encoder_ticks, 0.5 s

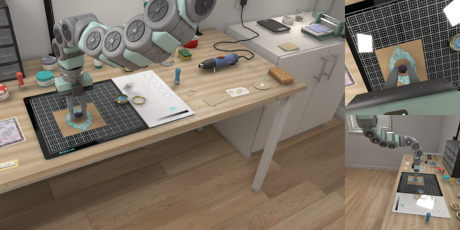R joints -9 1 -19 22 -38 -31 12, 443 204 31, 0 0 -100, -3 -100 0, 29. Torso joints 473. Base. Camera -453 429 716, 65 -46 -60, -52 -85 7
1942,2058,1829,2301,1611,1700,2181,29,473,0,0,2048

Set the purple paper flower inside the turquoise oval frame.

1952,2058,1832,2295,1617,1706,2186,39,473,0,0,2048
